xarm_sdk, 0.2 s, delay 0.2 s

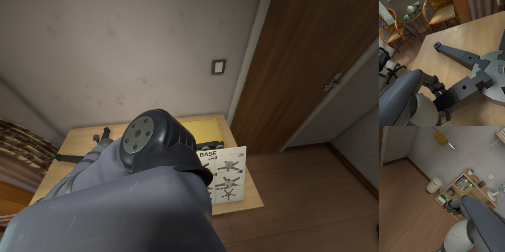R 462 -312 549, 0 0 -100, 100 0 0, 96, tips 15 -12 123, 21 106 124, 4 106 125, -13 107 122, -28 104 102. L -253 502 73, 2 11 -99, 90 42 6, 26, tips 16 -28 124, 24 -69 125, 7 -69 125, -10 -43 56, -22 -41 51. Base. Head 72 48. Camera 75 75 786, 21 63 -74, 95 -32 0
right.set_servo_cartesian([462.2, -311.6, 549.1, 180.0, 0.0, 90.0])
right.set_gripper_position(850)
right.move_thumb(14.9, -12.0, 123.1)
right.move_index(21.1, 105.6, 124.2)
right.move_middle(3.9, 106.3, 125.3)
right.move_ring(-12.5, 106.7, 121.6)
right.move_little(-28.2, 104.4, 102.2)
left.set_servo_cartesian([-252.9, 502.5, 73.0, 176.4, -5.1, 115.3])
left.set_gripper_position(231)
left.move_thumb(16.2, -27.9, 123.7)
left.move_index(23.6, -69.2, 125.3)
left.move_middle(6.7, -68.6, 124.8)
left.move_ring(-9.8, -42.9, 56.0)
left.move_little(-21.8, -41.5, 50.6)
base.move(0.0, 0.0, 0.0)
head.move(71.6, 48.0)

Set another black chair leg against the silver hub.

right.set_servo_cartesian([462.4, -311.9, 548.9, 180.0, 0.0, 90.0])
left.set_servo_cartesian([-254.0, 503.5, 60.8, 176.4, -3.7, 115.3])
left.set_gripper_position(99)
left.move_thumb(20.2, -62.9, 108.6)
left.move_index(21.3, -50.1, 119.3)
left.move_middle(5.6, -50.3, 117.3)
left.move_ring(-10.0, -42.3, 55.8)
left.move_little(-21.2, -41.0, 51.0)
